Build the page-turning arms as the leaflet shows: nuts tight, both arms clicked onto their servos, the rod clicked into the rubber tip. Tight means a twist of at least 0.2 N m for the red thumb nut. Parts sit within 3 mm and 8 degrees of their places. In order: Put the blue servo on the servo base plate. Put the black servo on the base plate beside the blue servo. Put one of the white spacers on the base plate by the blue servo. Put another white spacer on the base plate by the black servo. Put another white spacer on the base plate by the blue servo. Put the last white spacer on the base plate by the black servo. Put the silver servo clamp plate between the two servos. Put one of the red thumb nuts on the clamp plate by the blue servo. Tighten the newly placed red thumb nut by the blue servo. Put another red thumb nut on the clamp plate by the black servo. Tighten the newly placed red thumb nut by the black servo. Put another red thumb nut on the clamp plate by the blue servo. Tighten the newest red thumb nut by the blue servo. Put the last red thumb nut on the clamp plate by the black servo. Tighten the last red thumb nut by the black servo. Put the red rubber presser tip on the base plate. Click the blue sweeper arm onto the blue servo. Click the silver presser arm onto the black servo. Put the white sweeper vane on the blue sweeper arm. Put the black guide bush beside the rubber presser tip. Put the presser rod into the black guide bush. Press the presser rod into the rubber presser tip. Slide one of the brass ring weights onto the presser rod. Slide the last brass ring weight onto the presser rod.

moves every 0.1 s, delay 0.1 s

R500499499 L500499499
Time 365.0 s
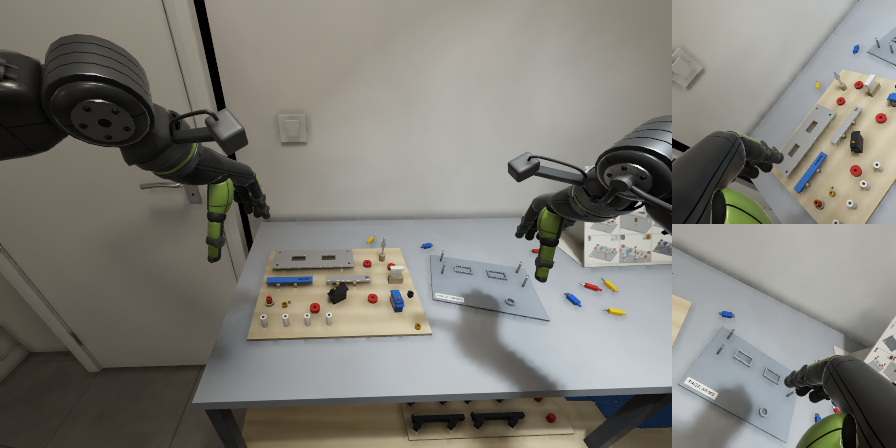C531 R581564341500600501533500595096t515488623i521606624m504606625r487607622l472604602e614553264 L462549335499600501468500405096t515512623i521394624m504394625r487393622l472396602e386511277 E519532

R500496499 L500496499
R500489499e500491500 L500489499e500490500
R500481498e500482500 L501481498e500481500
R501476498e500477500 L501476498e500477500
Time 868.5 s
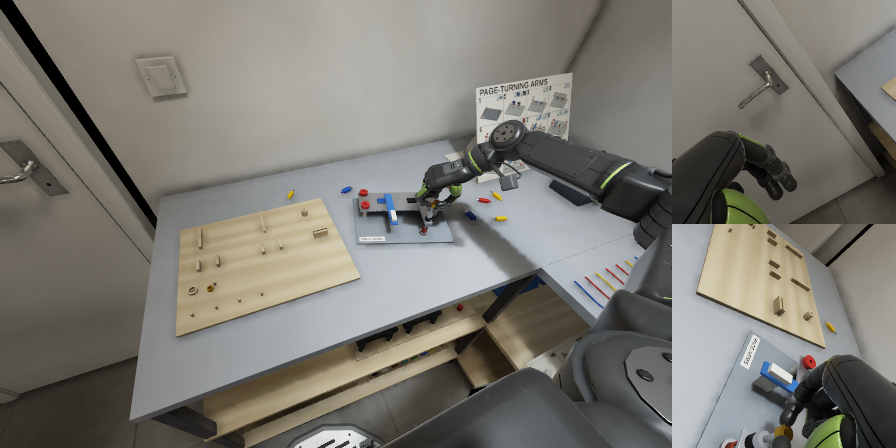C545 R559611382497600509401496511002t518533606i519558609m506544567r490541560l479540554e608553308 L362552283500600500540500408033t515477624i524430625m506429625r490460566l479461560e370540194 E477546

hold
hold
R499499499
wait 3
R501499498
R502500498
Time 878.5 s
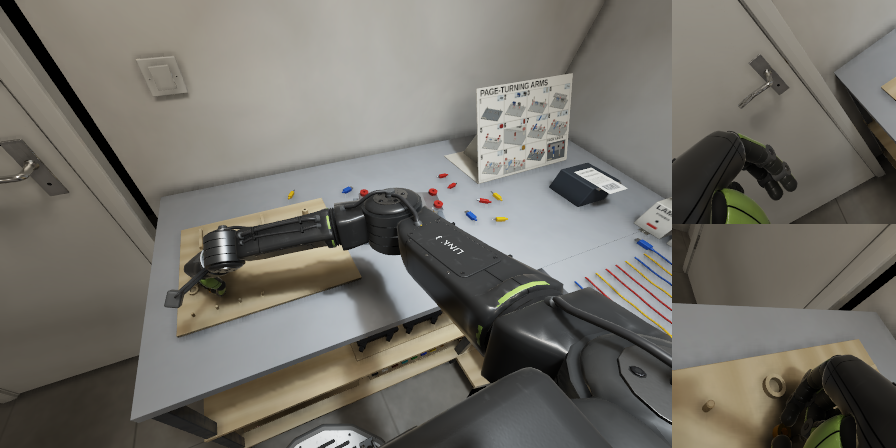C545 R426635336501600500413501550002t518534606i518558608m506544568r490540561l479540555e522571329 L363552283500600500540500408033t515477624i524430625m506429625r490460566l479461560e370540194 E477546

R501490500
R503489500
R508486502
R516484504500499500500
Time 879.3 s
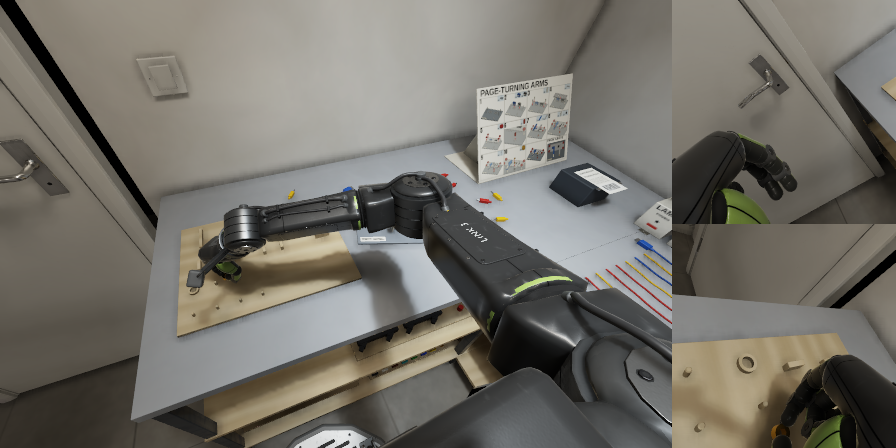C545 R438626340501600500412501547001t517534606i518558608m506543568r490541560l479541554e535566334 L363552283500600500540500408033t515477624i524430625m506429625r490460566l479461560e371540194 E477546

R545492514498496500500
R546491515498496499500
R547491515499496499500i501496498e542486498
R548491516499495500500
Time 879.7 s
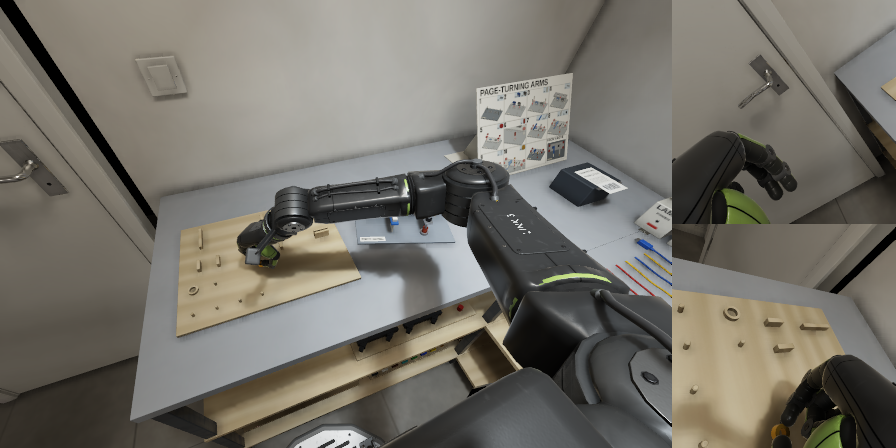C545 R457623347501600498409502542001t517534606i518558608m506543568r490541560l479541554e555562335 L362552283500600500540500408033t515477624i524430625m506429625r490460566l479461560e370540194 E477546

R550490516499495500500
R551490517499496499500t500502499m500501499r500501499
R550490517499496499500t500501500i500497498
R550490517498496499500
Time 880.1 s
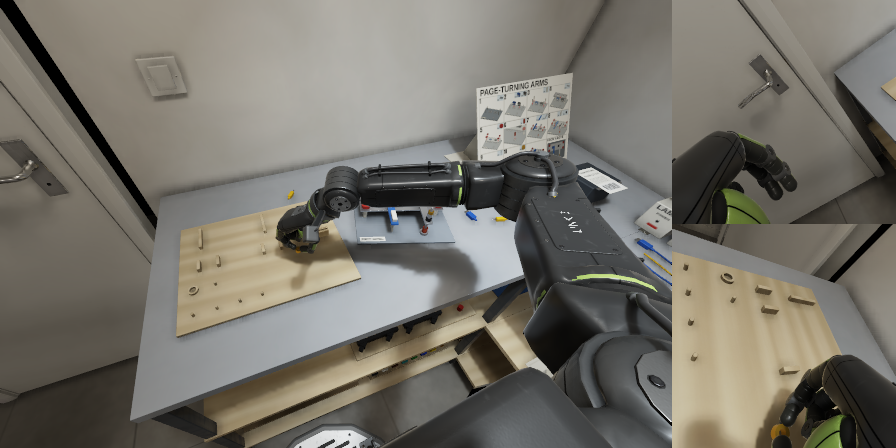C545 R479619354502600498406502535002t517534606i519557608m506544568r490541560l479541554e574557332 L362552283500600500540500408033t515477624i524430625m506429625r490460566l479461560e370540194 E477546

R549491516498496499500t500501499m500500501
R549491516499496500500r500500501
R550491516499495500500e528494483
R551490516499495499500e524493484
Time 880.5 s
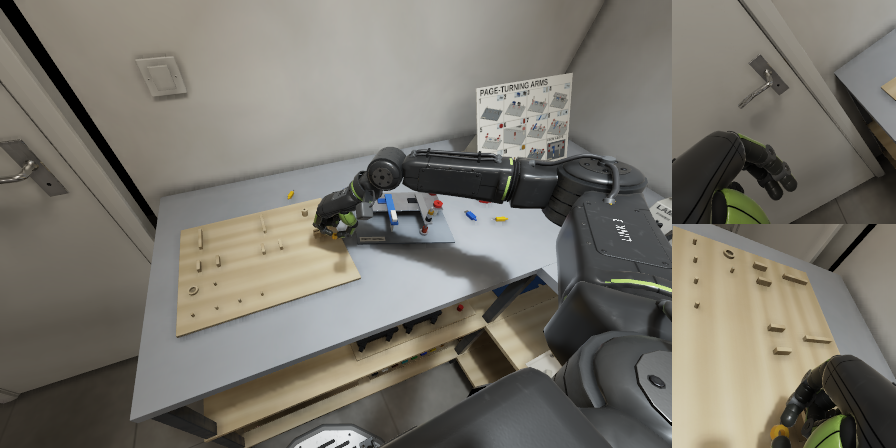C545 R500615361502600496405503530002t518533607i518557608m506544568r490542560l479541554e589555325 L362552283500600500540500408033t515477624i524430625m506429625r490460566l479461560e370540194 E477546

R550490516499496499500e520496485
R549491516499496499500e517496487
R548491516499496499500
R547491515499495499500
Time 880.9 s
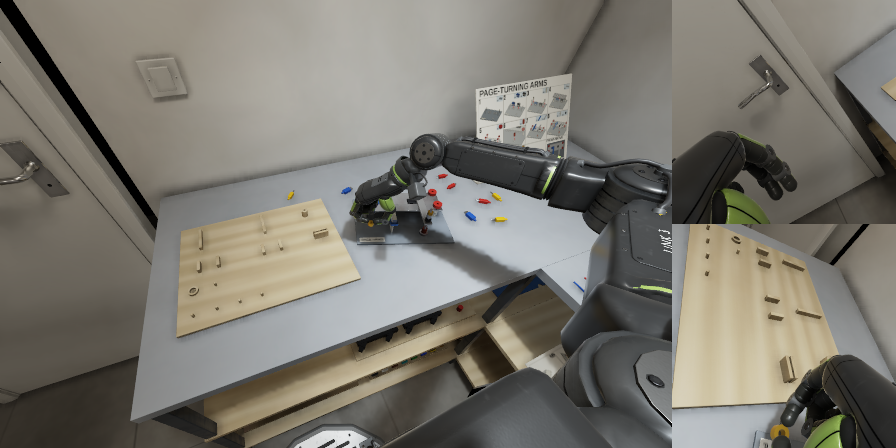C545 R521611369503600495403504523002t518533607i518557608m506544568r490541560l479541554e598553318 L362552283500600500540500408033t515477624i524430625m506429625r490460566l479461560e370540194 E477546

R545490515499495500500
R544492515499496499500
R545491515499496499500
R546492514499496499500
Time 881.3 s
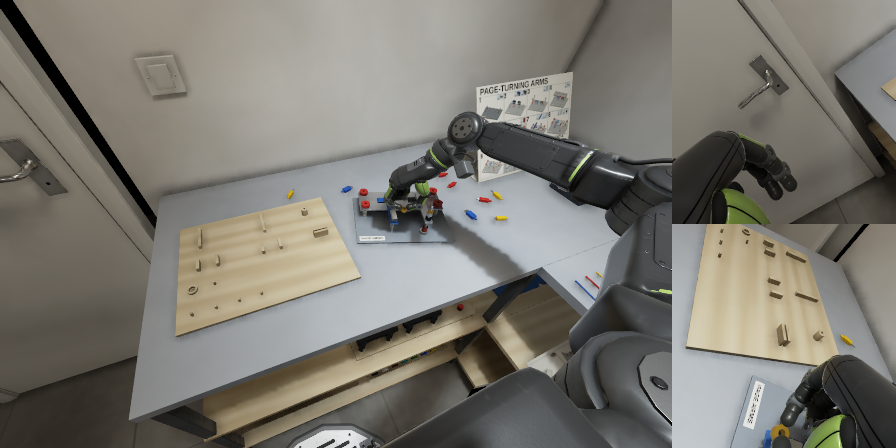C545 R541607376504600494401505517002t518533607i518557608m506544568r490541560l479541554e602552315 L362551283500600500540500408033t515477624i524430625m506429625r490460566l479461560e370540194 E477546

R540497512499497499500
R531503509499497499500e496499503
R517507505e496498504
R505508501
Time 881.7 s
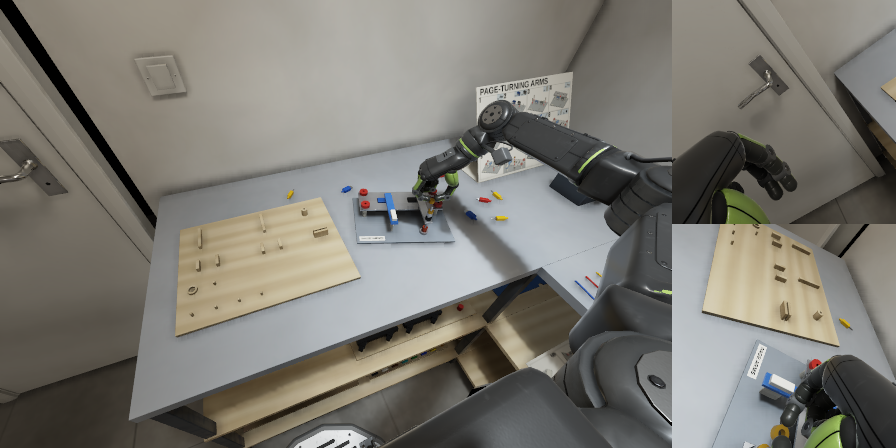C545 R559606381505600492401506511002t518534607i518557608m506544568r490541560l479541554e601552315 L362552283500600500540500408033t515477624i524430625m506429625r490460566l479461560e369540194 E477546

R500506499
hold
hold
hold
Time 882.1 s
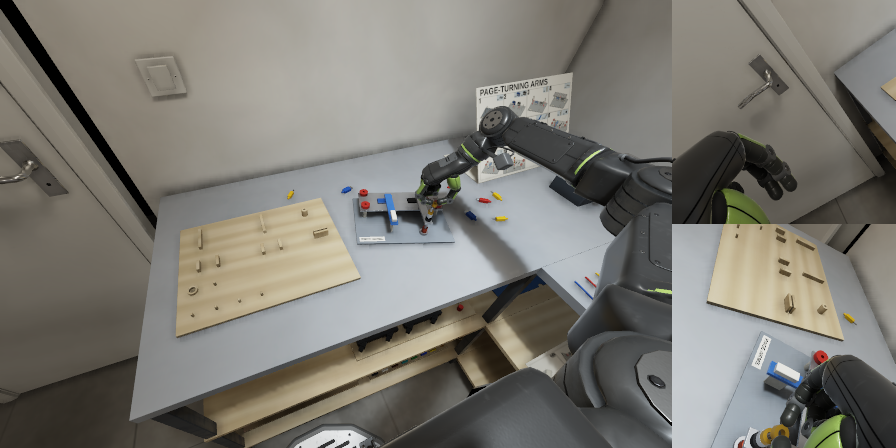C545 R560609382505600492401506511002t518534607i518557608m506544568r490541560l479541554e601552315 L362552283500600500540500408033t515477624i524430625m506429625r490460566l479461560e370540194 E477546

hold
hold
hold
R499499499
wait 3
R499499499501500497500
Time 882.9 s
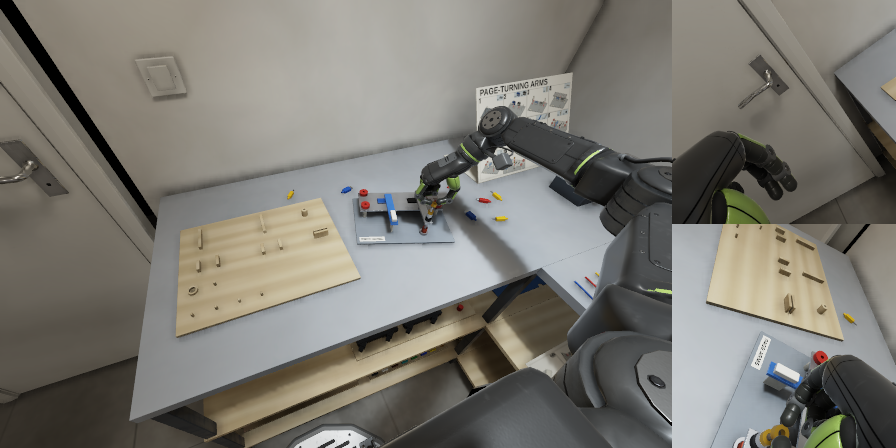C545 R560609382506600492401506511002t518534607i518557608m506544568r490541560l479541554e601552315 L362552283500600500540500408033t515477624i524430625m506429625r490460566l479461560e370540194 E477546

R499500499502500495500
R499500499502500494500
R500500499501500493500
R499500500501500493500
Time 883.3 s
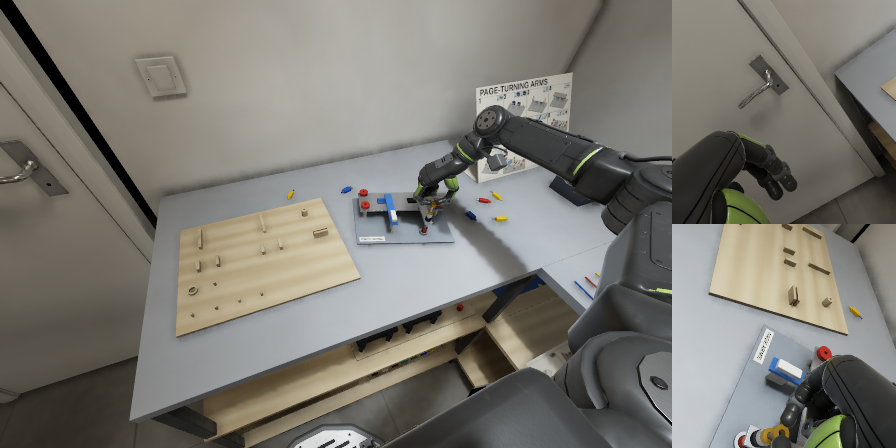C545 R559610382513599494402514511002t518534607i518557608m506544568r490541560l479541554e601552315 L362552283500600500540500408033t515477624i524430625m506429625r490460566l479461560e370540194 E477546

R499500500501500494500
R499500500501500496500
R500499499
hold
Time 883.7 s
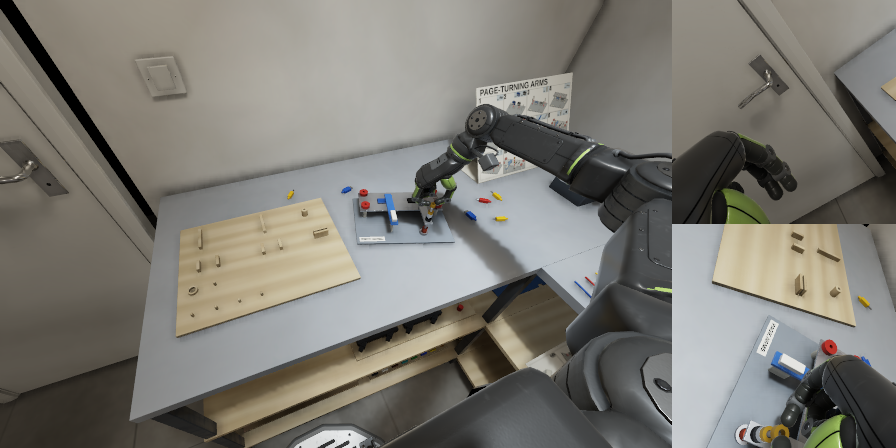C545 R559610382521598495403521511002t518534607i518557608m506544568r490541560l479541554e600551316 L362552283500600500540500408033t515477624i524430625m506429625r490460566l479461560e370540194 E477546

hold
R500500499
R500501499
R500501499
R500501499
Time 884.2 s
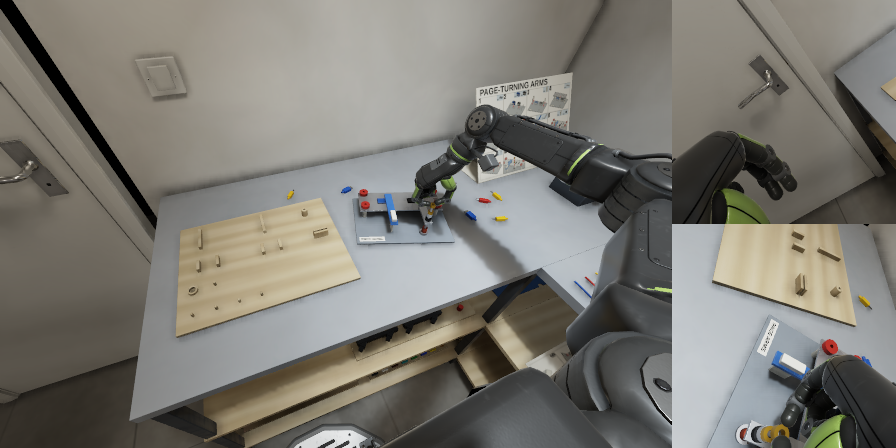C545 R559610382521598495403521511002t518534607i518557608m506544568r490541560l479541554e600551316 L362552283500600500540500408033t515477624i524430625m506429625r490460566l479461560e370540194 E477546

hold
R501500499
R501501499
R500502499
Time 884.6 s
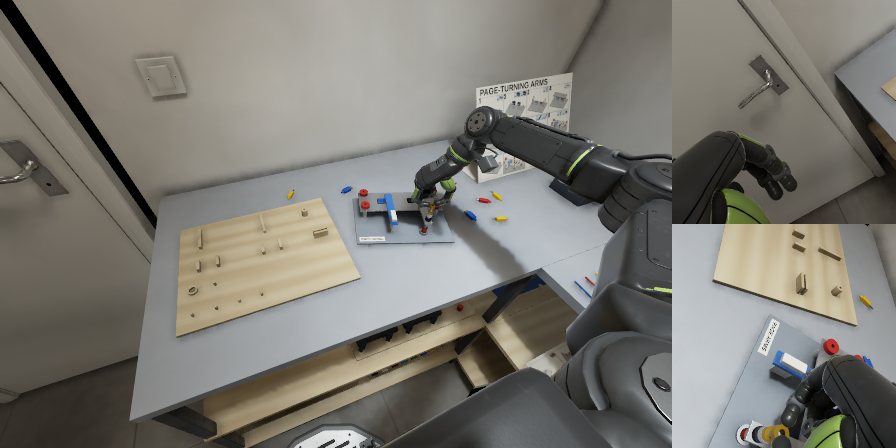C545 R559611382521598495403521511002t518534607i518557608m506544568r490541560l479541554e600552316 L362552283500600500540500408033t515477624i524430625m506429625r490460566l479461560e370540194 E477546

R500501499
hold
hold
R500502499
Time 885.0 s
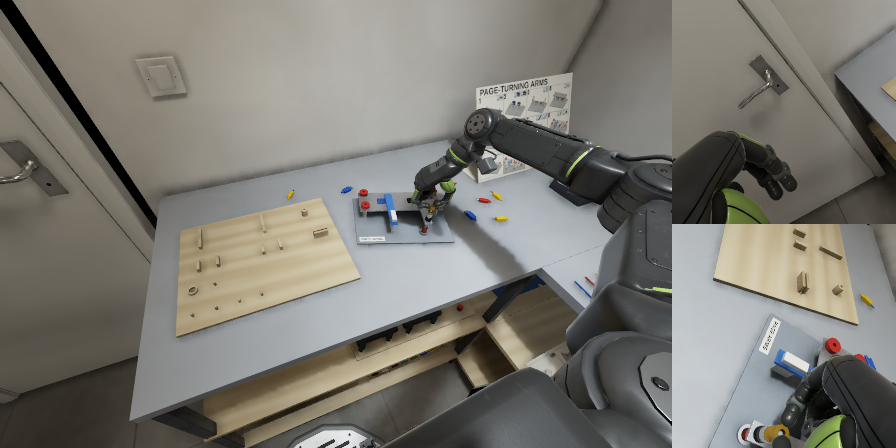C545 R559612382520598495403521511002t518534607i518557608m506544568r490541560l479541554e600552316 L362552283500600500540500408033t515477624i524430625m506429625r490460566l479461560e370540194 E477546

R500504499t500503498m500500499r500500499
R500504500
R501503500i501497499m500500498r500500498l500500499
hold
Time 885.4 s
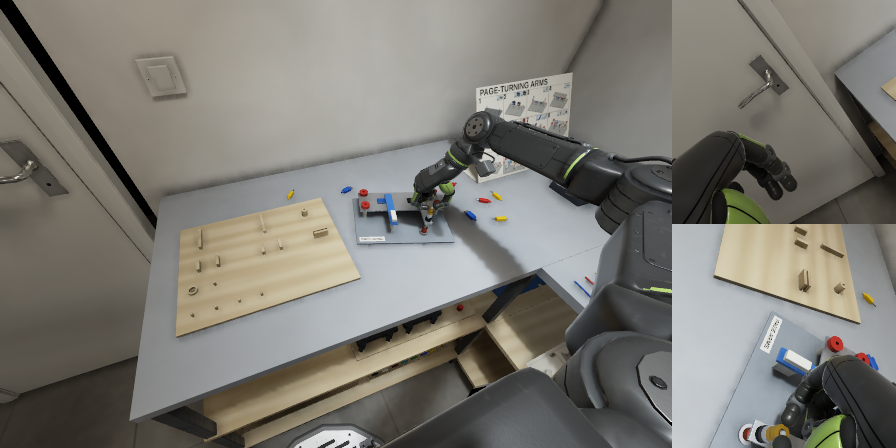C545 R559614382521598495403521511002t518534606i518557608m506544567r490541560l479541554e600552316 L362552283500600500540500408033t515477624i524430625m506429625r490460566l479461560e370540194 E477546

hold
Rt500501500i500499500m500500501r500500501
Rt500499500i499501500l500500501
Rt500496502i499503500
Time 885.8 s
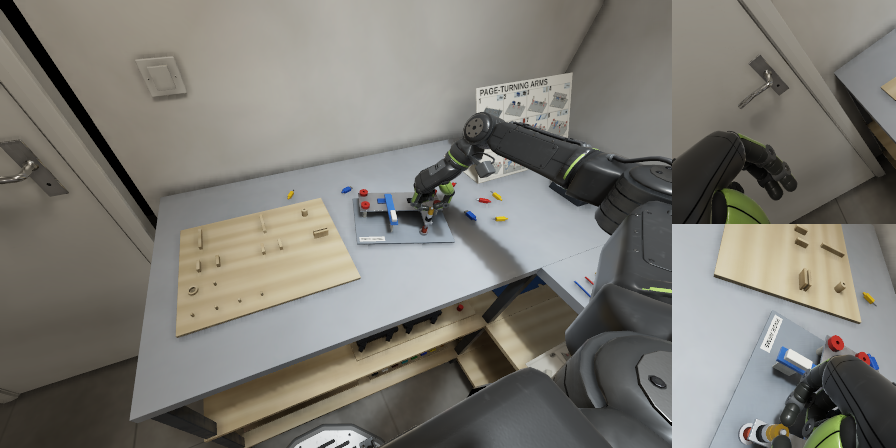C545 R559614382520598495403521511002t518534606i519557608m506544566r490541559l478541553e600552316 L362552283500600500540500408033t515477624i524430625m506429625r490460566l479461560e370540194 E477546

R500499499t500494501i499506499
Rt500495500i499508499m500500502r500500502l501499502
Ri499506500m500501503r500500503l501499504
Rm500500505r499500503
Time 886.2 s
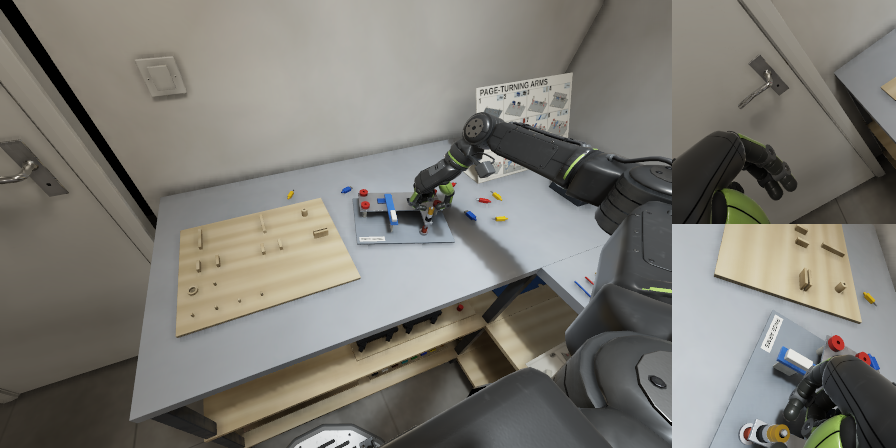C545 R559614382521598495403521511011t518528607i518564607m506544568r490541561l479540555e600553316 L362552283500600500540500408033t515477624i524430625m506429625r490460566l479461560e370540194 E477546

Rm500499505l500499502
Rr500500502l500500502
Rr500500502
Rm500500501
Rr500499501
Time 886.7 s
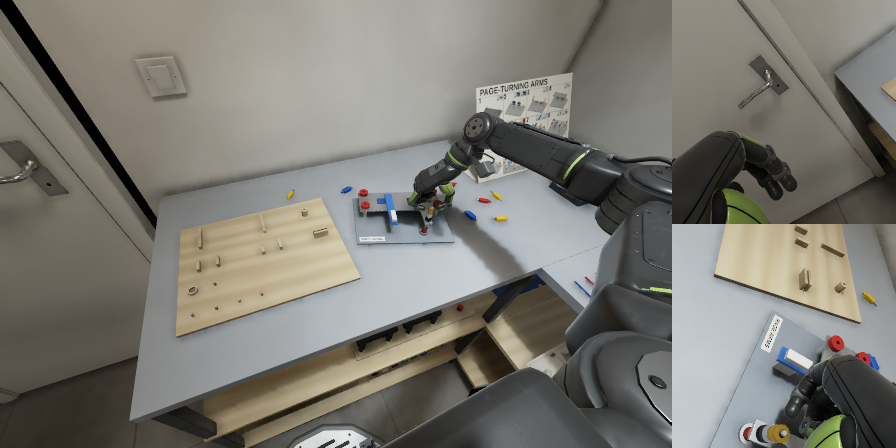C545 R559614382521598495403521511012t518527607i517566608m506543573r490541565l479539559e600552316 L362552283500600500540500408033t515477624i524430625m506429625r490460566l479461560e370540194 E477546

R500497499r500499501
R500486498
R500474496
R499471485
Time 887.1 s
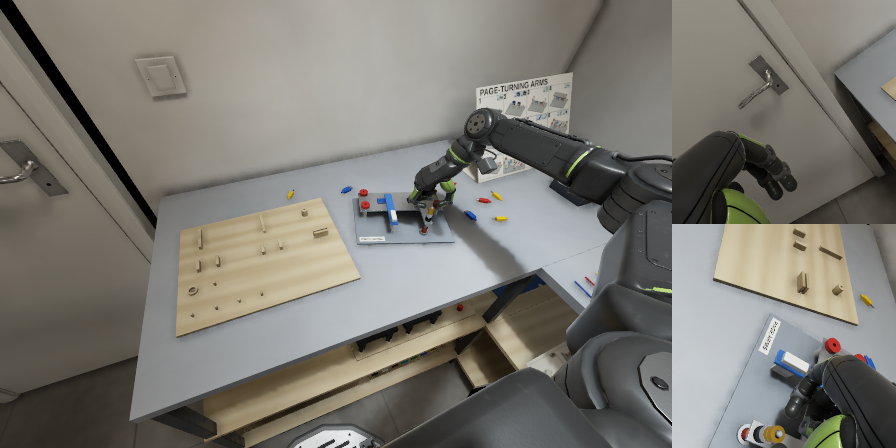C545 R559610382520598495403521511012t518527607i517566608m506543574r490540566l479539559e600552316 L362552283500600500540500408033t515477624i524430625m506429625r490460566l479461560e370540194 E477546

R498473473
R497474464
R496475459
R496476457
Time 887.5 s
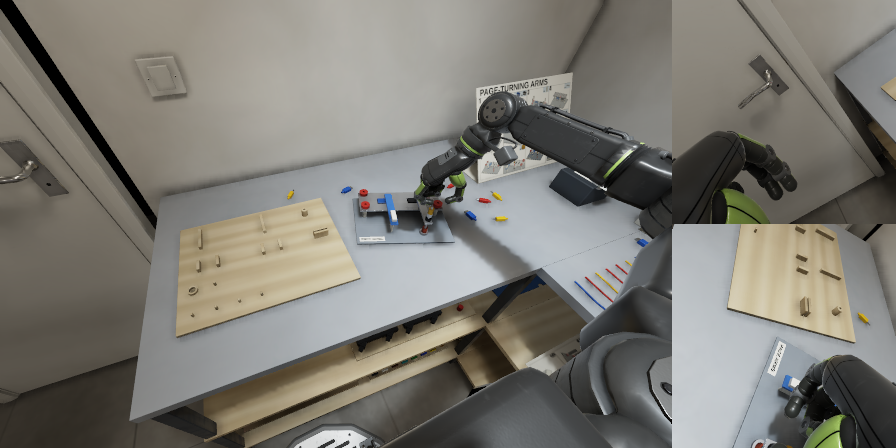C545 R558597367521598496403521511012t518527607i517566608m506543574r490540566l479539559e610548306 L362552283500600500540500408033t515477624i524430625m506429625r490460566l479461560e370540194 E477546

R496476458
R495476458
R496477461
R498486475
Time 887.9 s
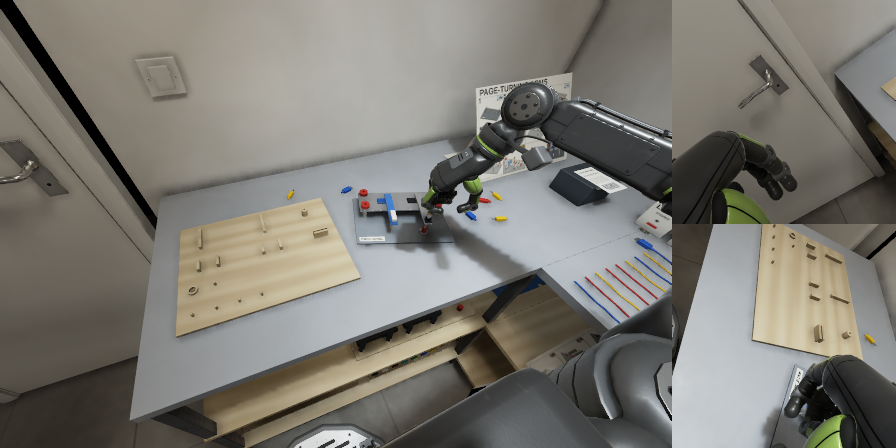C545 R556589351521598496403521511012t518527607i517566608m506543574r490540566l479539559e615547298 L362552283500600500540500408033t515477624i524430625m506429625r490460566l479461560e370540194 E477546

R499495491
hold
hold
hold
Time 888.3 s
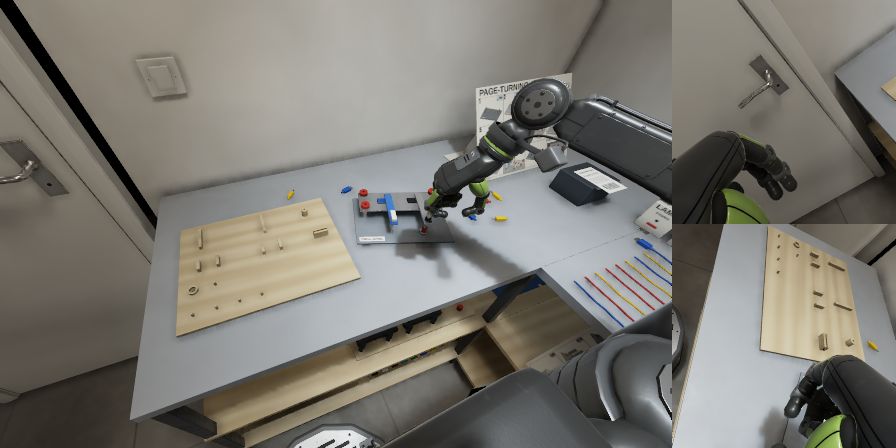C545 R556587347521598496403521511012t518527607i517566608m506543574r490540566l479539559e617547294 L362552283500600500540500408033t515477624i524430625m506429625r490460566l479461560e370540194 E477546

hold
hold
hold
hold
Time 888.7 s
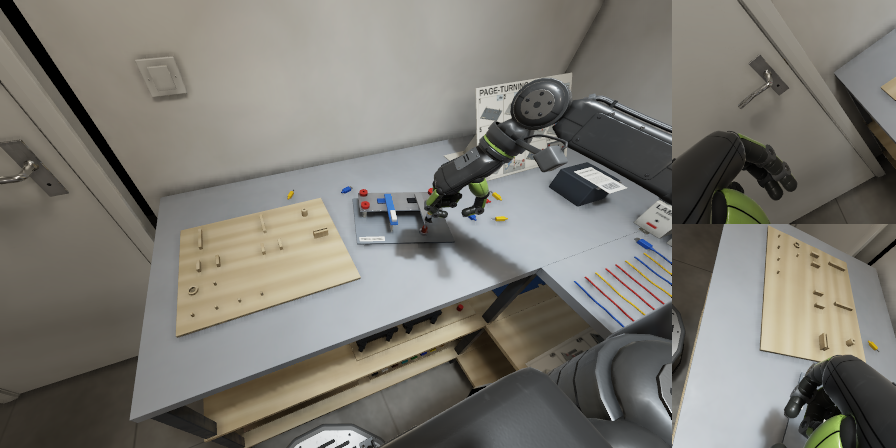C545 R556587347521598495403521511012t518527607i517566608m506543574r490540566l479539559e617547295 L362552283500600500540500408033t515477624i524430625m506429625r490460566l479461560e370540194 E477546

hold
hold
hold
hold
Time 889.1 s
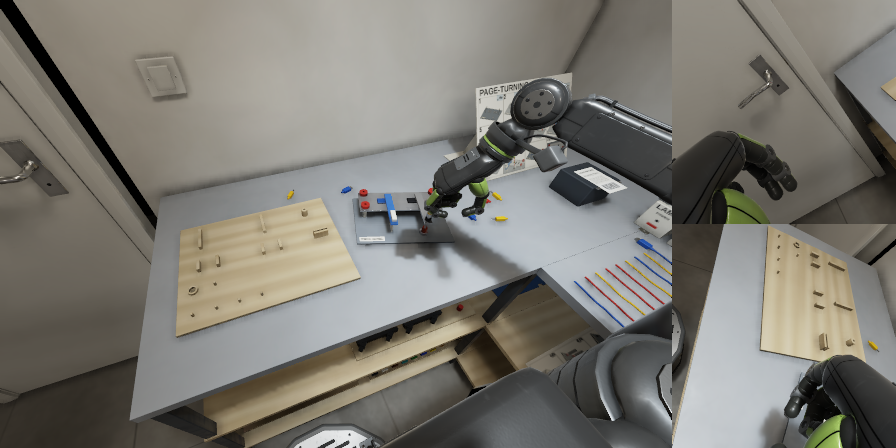C545 R556587347521598495403521511012t518527607i517566608m506543574r490540566l479539559e617547295 L362552283500600500540500408033t515477624i524430625m506429625r490460566l479461560e370540194 E477546

done
